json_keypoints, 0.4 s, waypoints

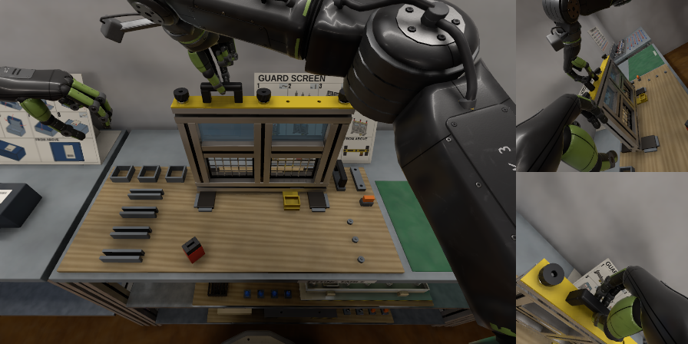R 567 80 371, 2 -30 -95, 100 -1 3, 11, tips 14 34 124, 25 60 125, 6 61 124, -10 43 56, -22 42 51. L 464 322 342, 12 -32 -94, -32 88 -34, 43, tips 15 -18 125, 24 -76 125, 6 -75 125, -10 -41 66, -22 -39 60. Base. Head 0 49. Camera 98 3 626, 66 0 -75, 0 -100 0
{"right": {"points": [564.4, 115.7, 486.1, 551.6, 80.4, 371.0, 583.0, 79.9, 372.0], "thumb": [14.0, 34.4, 123.6], "index": [25.0, 60.4, 124.7], "middle": [6.3, 61.3, 124.2], "ring": [-9.8, 42.8, 55.8], "little": [-22.0, 42.0, 51.1]}, "left": {"points": [449.8, 360.7, 454.4, 454.3, 350.2, 330.9, 474.3, 294.6, 352.4], "thumb": [15.2, -17.7, 124.5], "index": [23.5, -75.9, 125.2], "middle": [5.9, -75.4, 124.8], "ring": [-9.9, -40.6, 66.0], "little": [-21.6, -39.0, 59.6]}, "base": [0.0, 0.0, 0.000], "head": [0.000, 0.849]}

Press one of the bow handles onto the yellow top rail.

{"right": {"points": [564.7, 116.1, 483.0, 548.2, 80.7, 367.9, 587.0, 80.4, 369.0], "thumb": [13.6, 29.6, 123.9], "index": [24.9, 64.9, 124.8], "middle": [6.2, 65.5, 124.3], "ring": [-10.0, 42.5, 56.3], "little": [-21.7, 42.0, 51.2]}, "left": {"points": [451.1, 361.3, 454.1, 455.4, 350.4, 330.5, 476.3, 294.7, 352.4], "thumb": [15.3, -17.5, 124.8], "middle": [5.9, -75.3, 124.8], "ring": [-10.0, -40.8, 65.2], "little": [-21.2, -39.4, 59.3]}, "base": [0.7, 0.4, -0.001]}
